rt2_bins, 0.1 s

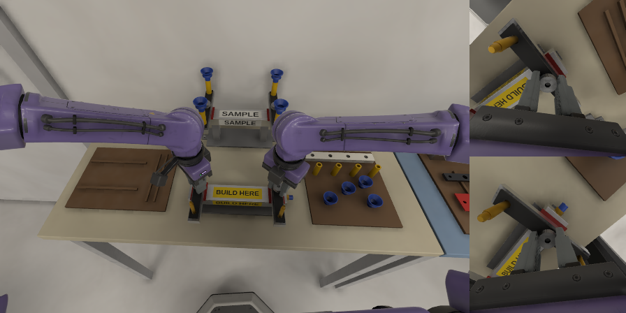R 414 -137 946, 0 0 -100, -71 -71 0, 27. L 435 82 946, 0 0 -100, 79 61 0, 26. Base. Camera 125 -3 1464, 61 -3 -79, -5 -100 0

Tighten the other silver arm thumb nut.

0 128 128 128 128 128 88 255 128 128 128 128 128 88 255 128 128 128
